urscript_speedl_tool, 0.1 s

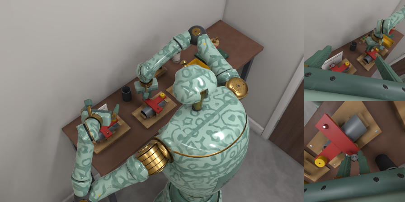R -41 1345 994, 0 100 0, -97 0 -25, 19. L -216 1104 772, 13 45 88, 99 -1 -14, 110. Base. Camera 1440, -1 81 58, 100 1 0

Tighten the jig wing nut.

speedl(in_tool([0.000, 0.000, 0.000, 0.00, 0.00, 0.00]), a=5) # right
rq_move(255) # right
speedl(in_tool([0.000, 0.000, 0.000, 0.00, 0.00, 0.00]), a=5) # left
rq_move(0) # left
set_base([0.000, 0.000, 0.00])
